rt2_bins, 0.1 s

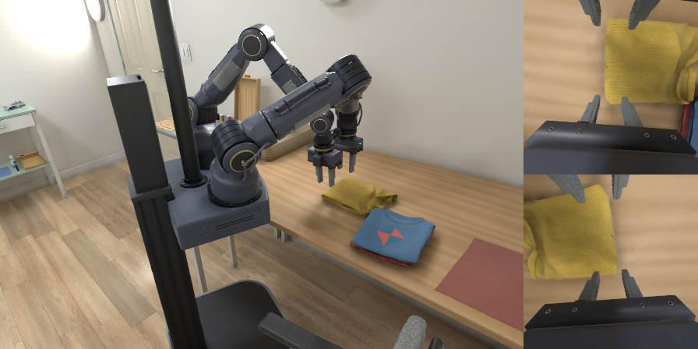R 525 -43 857, 0 0 -100, -35 94 0, 40. L 407 -93 855, 8 3 -100, 35 -94 0, 38. Base. Camera -183 -1006 1423, 32 84 -44, 91 -40 -8

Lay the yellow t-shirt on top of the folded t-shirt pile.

0 128 127 124 128 128 128 174 129 127 124 128 128 128 174 128 128 128
